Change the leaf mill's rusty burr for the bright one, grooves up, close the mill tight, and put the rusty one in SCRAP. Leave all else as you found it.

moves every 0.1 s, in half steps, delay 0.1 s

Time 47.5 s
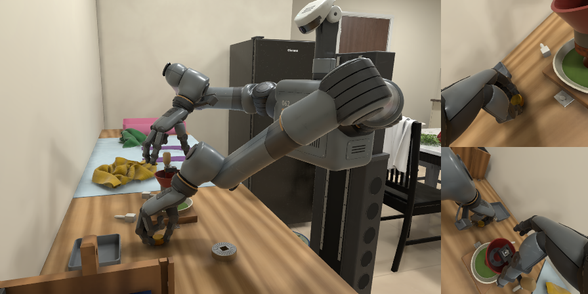C513 R465557468500600500424500435096t517487622i529606623m506607625r487540567e477525572 L465599426500600500599500517019t516470623i525433624m506437624r486457556e556509385

hold
hold
hold
R500520500 Lt504474490i499515495m500510496
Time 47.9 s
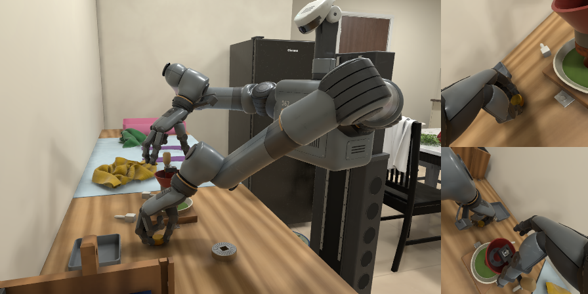C513 R465557468500600500424500435096t517487622i529606623m506607625r487540567e477525572 L465599426500600500599500517019t516470623i525433624m506437624r486457556e556509385

R500540500 L500498500t501492498i500505499m500503499
R500548500 Lt500501500i500499500m500499500
R500544500 L500494500t500501500i500499500m500499500
R500540500 L500480500t500501500i500498500m500498500
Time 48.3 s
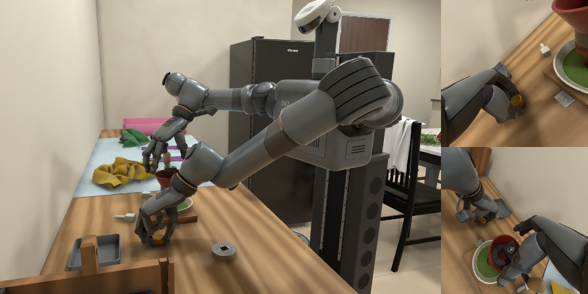C513 R465565468500600500424500435096t517487622i529606623m506607625r487540567e478527573 L465599426500600500599500517023t516473623i525432625m506435624r486457556e556509385

R502536500t500503501i500498501m500497500 L500462500t500501500i500498500m500498500
R502522500t500508502i499492501m500492500 L502442500t500507500i501494500m500494500r500501502
Rt500512502i499489501m500488500 L500426500t500504500i500496500m500496500r500501505e516448504
Rt500506501i499494500m500490500 L500414500500502500500t501508500i501492500m500492500r500501505e520440506
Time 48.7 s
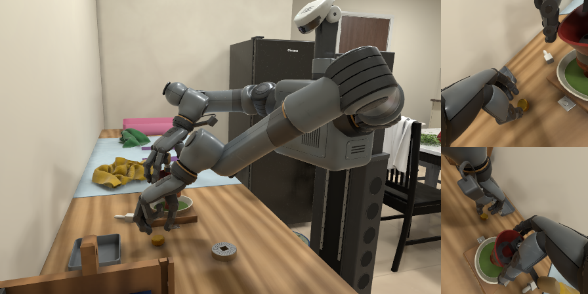C513 R465571468500600500424500435093t517491623i528600625m506602625r487540567e478530573 L465589426500600500598500517031t516476623i526427625m506431624r487458557e558505384

Rt500496499i500501500m500495500 L500406500500504498500t501511500i501489500m500488500r500501506
Rt500507501i500496501 L500402500500504498500t500516500i501485500m500484500r500501505
Rt500522503i499489502m500493500r500500498 L500404500500504500500t500518500i502483500m500482500r500501504
Rt501535501i499483501m500487499r500500497 L500412500500504500500i501490500e524456510
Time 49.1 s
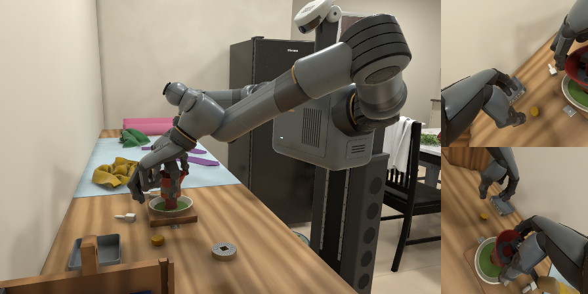C513 R465571468500600500424500435085t517494623i528597625m506594625r487540567e478530573 L465569426500600500599500515059t517490623i527413625m506416624r487460565e563492386

Rt502537500i499481501m500486499 L502422500i500497500r500500501e520460512
Ri499480501m500486499r500500497 L500438500500502500500t500502500r500500501
Rr500500497 L498458500500502500500
Rr500500497 L500480498
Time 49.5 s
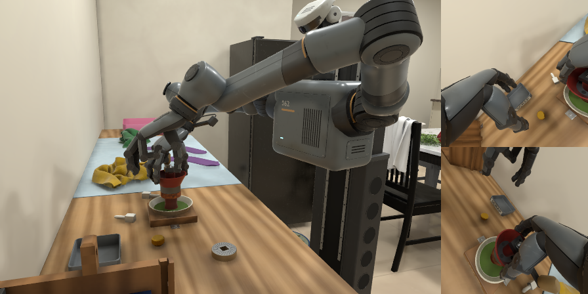C513 R465571468500600500424500435080t516497624i528596625m506592625r487540563e478530573 L465554426499600500599501513076t517500623i528407625m506407624r487460566e567485387

Rr500500497
R498498500
Rr500501497
hold
hold
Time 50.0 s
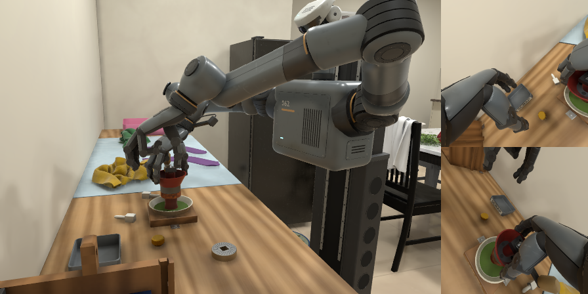C513 R465571468500600500424500435080t516497624i528595625m506592625r487540559e478530573 L465552426500600500599500513076t517500623i528407625m506407624r487460567e568484388

R498486500r500501499
R500470500
R500454500
R500444500
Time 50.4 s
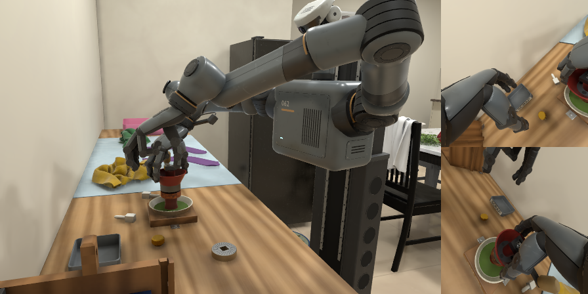C513 R465569468500600500424500435080t516497624i528596625m506592625r487542557e478529573 L465553426500600500599500513076t517500623i528407625m506407624r487460567e568484388

R500434500
R498424500
R498420502
R496424508
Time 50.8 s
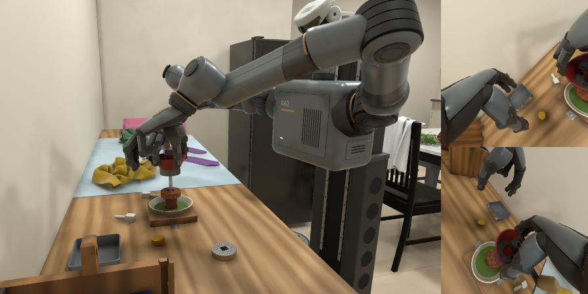C513 R465557468500600500424500435080t516497624i528596625m506592625r487542557e477524572 L465552426500600500599500513076t517500623i528407625m506407624r487460567e568484388

R487448532500504500500
R477472558500510500500 L500498506
R469488575500512500500t504534500r500501499 L500498524500502500500
R467492579500512500500 L501498548
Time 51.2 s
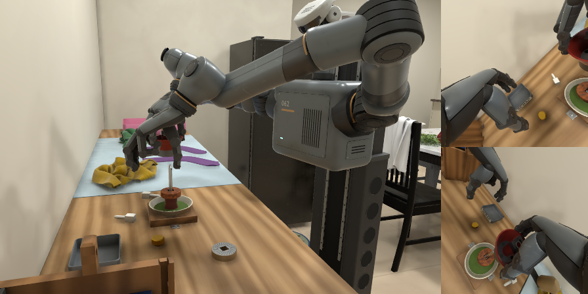C513 R462546474500600500422500438080t516497624i528596625m506592625r487542557e480519577 L465553426500600500599500513076t517500623i528407625m506407624r487460567e568484388

R467496581500512500500 L503498572500502500500
R469496579500512500500 L502496592500504500500e461484533
R467496579500512500500 L502496606500504500500e453480545
R467496579500512500500 L502498610500504500500
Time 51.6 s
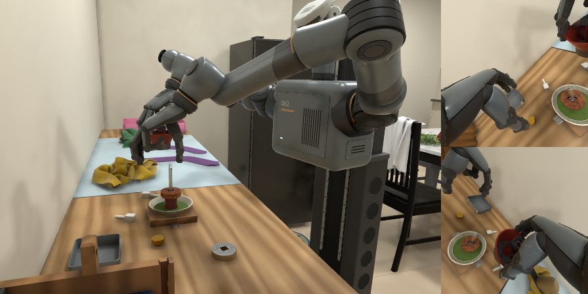C513 R455546491500600500416500445080t517497624i528596625m506592625r486543556e494510592 L465552441500600500599500510076t517500623i528407625m506407624r487460567e562482392

R471496574502512500500 L502500604500504500500
R473494564502512500500 L502502592500504500500
R479496550500508502500 L503516562
R485496538500506502500 L501526532e480506518
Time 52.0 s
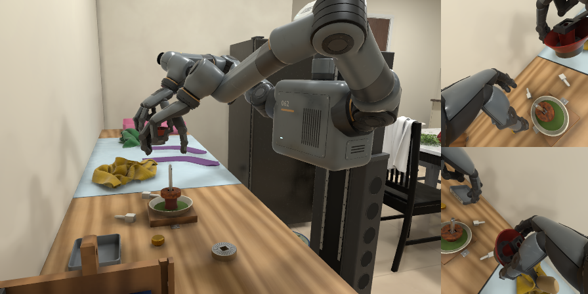C513 R448545507500600500412501452080t517497624i528596625m506592625r486543556e510494598 L465552463500600499600500508076t517500623i528407625m506407624r487460567e552480402

R494496520500504500500 L502520510e492504506
Le498500500
hold
hold
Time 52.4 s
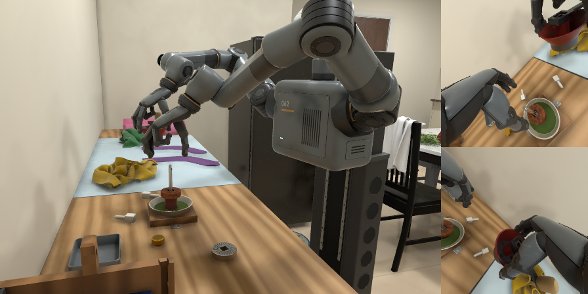C513 R446545512500600500411500455080t517497624i528596625m506592625r486543556e516488597 L465556467500600499600500507076t517500623i528407625m506407624r487460567e549481404

L502500500
hold
Rt502534500
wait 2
L502516500
L504536500
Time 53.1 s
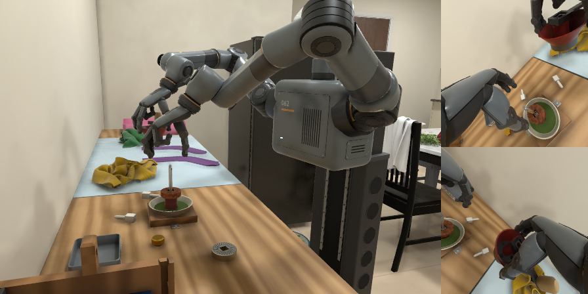C513 R446546512500600500411500455080t517497624i528596625m506592625r486543556e516488597 L465556467500600500600500507076t517500623i528407625m506407624r487460567e549481404

R502496498 L506560500
L506574498t500498501i500502500m500502501e480534498
L504578500t500494501i500501500m500502500e478536500
L502572500t500488501i500504501m500505500r500500498e478538500
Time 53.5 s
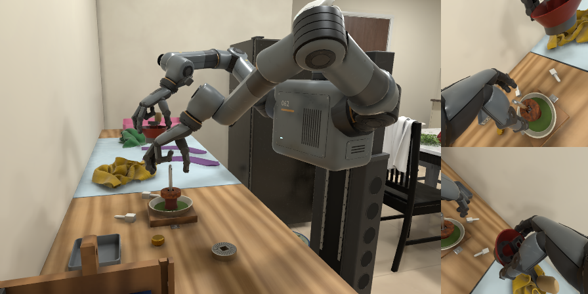C513 R446546512500600500411500455080t517497624i528596625m506592625r486543556e516488597 L466570467501600500600500507074t517499624i528408625m506408625r487460567e545486404

L502556500t500497500i500504500r500500501e482534498
L502542500t500495500m500504500r500500499e488526498
L500532500502498502500t501484499i499509500m500509499r500500498e490522500
L500528500t500503499i500500499m500500501r500500501
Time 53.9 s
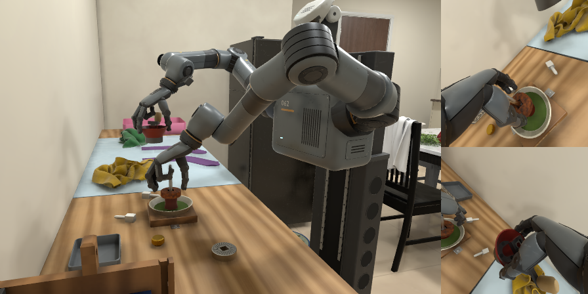C513 R446546512500600500411500455080t517497624i528596625m506592625r486543556e516488597 L466581467500600500600500507062t517491624i527412625m506413624r487460566e541493404

L500516498500500500500m500498500r500500501
Lt500507499
L500500500i500498500m500498500
Lt500496500i500504500m500503500
